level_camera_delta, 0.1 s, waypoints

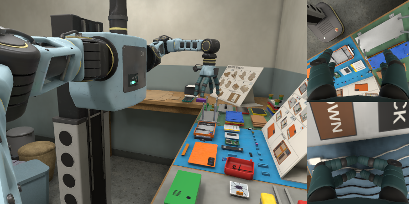R -6 321 25, 8 99 15, 89 0 -45, 0, tips 19 -7 108, 19 6 108, -19 12 110, -19 -11 110. L 264 167 998, 0 100 0, 75 0 66, 112, tips 19 66 131, 19 -66 131, -19 -66 131, -19 66 131. Base. Camera 321, 0 21 98, 100 -1 0

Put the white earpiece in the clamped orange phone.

R500489500500500500500t500500501i500500499m500496498r500504498 L500500501500501499500i500500500m500500500r500500500 B500500500
